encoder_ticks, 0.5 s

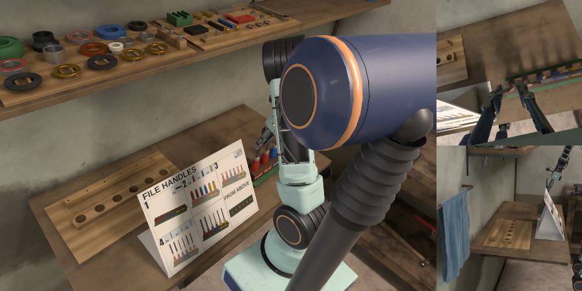R joints 0 27 -53 120 61 47 -100, 420 -269 206, 37 5 -93, 12 -99 0, 36. Torso joints 418. Base. Camera -155 450 942, 57 -50 -65, -59 -80 9
2045,2359,1440,3416,2737,2579,914,36,418,0,0,2048

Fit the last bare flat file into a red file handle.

2056,2294,1385,3480,2693,2585,860,78,417,0,0,2048
